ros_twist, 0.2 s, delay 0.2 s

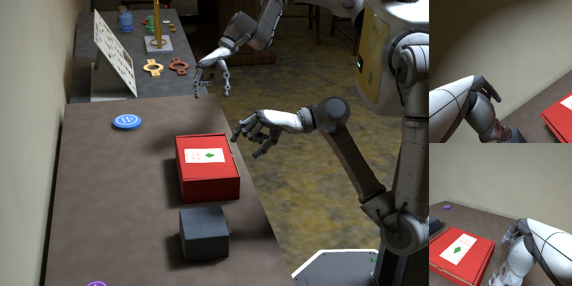R 545 -173 201, -4 43 -90, 99 13 2, 50, tips 11 6 134, 16 96 136, 7 47 80, -11 44 71. L 465 178 223, 64 7 -76, -76 -9 -65, 38, tips 12 -13 134, 16 -88 135, 7 -47 80, -11 -43 71. Base. Camera 586 1376 948, -3 -86 -51, -100 3 1

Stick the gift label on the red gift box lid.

right_twist: {linear: {x: 0.000, y: 0.000, z: 0.000}, angular: {x: 0.00, y: 0.00, z: 0.00}}
right_gripper: {position: 0.050}
right_thumb: {thumb_x: 0.000, thumb_y: 0.000, thumb_z: 0.000}
right_index: {index_x: 0.000, index_y: 0.000, index_z: 0.000}
right_middle: {middle_x: 0.000, middle_y: 0.000, middle_z: 0.000}
right_ring: {ring_x: 0.000, ring_y: 0.000, ring_z: 0.000}
left_twist: {linear: {x: 0.000, y: 0.000, z: 0.000}, angular: {x: 0.00, y: 0.00, z: 0.00}}
left_gripper: {position: 0.038}
left_thumb: {thumb_x: 0.000, thumb_y: 0.000, thumb_z: 0.000}
left_index: {index_x: 0.000, index_y: 0.000, index_z: 0.000}
left_middle: {middle_x: 0.000, middle_y: 0.000, middle_z: 0.000}
left_ring: {ring_x: 0.000, ring_y: 0.000, ring_z: 0.000}
cmd_vel: {linear: {x: 0.000, y: 0.000}, angular: {z: 0.00}}
